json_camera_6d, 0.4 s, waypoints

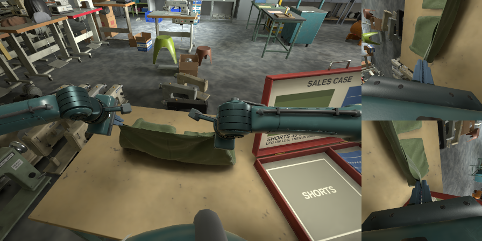R 127 39 526, 10 20 98, 13 -97 18, 4. L -214 5 567, 10 20 97, -14 97 -19, 2. Base. Head 8 42. Camera 649, 0 -74 -67
{"right": {"position": [0.127, 0.039, 0.526], "rotation": [-0.986, -0.112, 0.123, 0.134, -0.974, 0.184], "gripper": 0.004}, "left": {"position": [-0.214, 0.005, 0.567], "rotation": [0.984, 0.122, -0.130, -0.145, 0.971, -0.188], "gripper": 0.002}, "base": [0.000, 0.000, 0.000], "head": [0.139, 0.732]}

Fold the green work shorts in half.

{"right": {"position": [0.117, 0.125, 0.518], "rotation": [-0.986, -0.113, 0.123, 0.145, -0.942, 0.302], "gripper": 0.000}, "left": {"position": [-0.223, 0.090, 0.560], "rotation": [0.984, 0.119, -0.131, -0.154, 0.939, -0.307], "gripper": 0.000}, "base": [0.000, 0.000, 0.000], "head": [0.139, 0.738]}
